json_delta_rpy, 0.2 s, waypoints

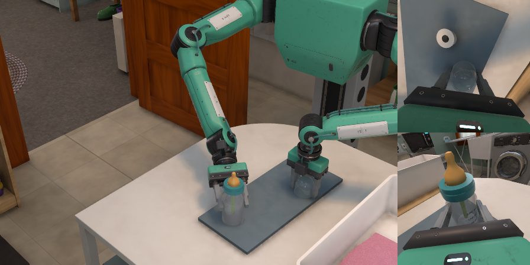R 775 135 74, 64 69 -34, 74 -68 -1, 61. L 544 227 30, 1 -1 -100, 1 100 -1, 61. Base. Camera 1698 809 1065, -63 -54 -55, -64 77 -2

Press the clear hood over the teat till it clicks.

{"right": {"position": {"x": 0.1, "y": 0.2, "z": -0.5}, "rotation": {"roll": -0.1, "pitch": 0.1, "yaw": 0.0}, "grip": 0.41}, "left": {"position": {"x": 0.0, "y": 0.1, "z": 0.0}, "rotation": {"roll": 0.0, "pitch": -0.1, "yaw": 0.0}, "grip": 0.41}}
